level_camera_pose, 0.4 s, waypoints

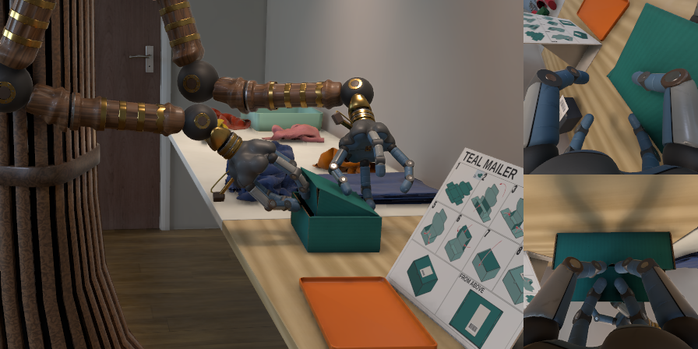R 94 427 1810, 80 60 7, 36 -56 74, 30, tips 0 -25 179, 23 0 179, -1 25 179, -25 0 179. L 270 395 1797, 10 67 -74, -99 6 -8, 109, tips 0 64 179, 65 0 178, 0 -65 179, -65 2 179. Base. Camera 1323, 1 20 98, 100 -3 0
R523607702580560507536444574030t500500500i500500500m500500500r500500500 L568599699510567426401506492109t500500500i500500500m500500500r500500500 B500500500

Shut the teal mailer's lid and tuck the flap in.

R520609702579561507536444575034i501500500m500506502r500500499 L564600699524565428404525491111t500501501r503504500
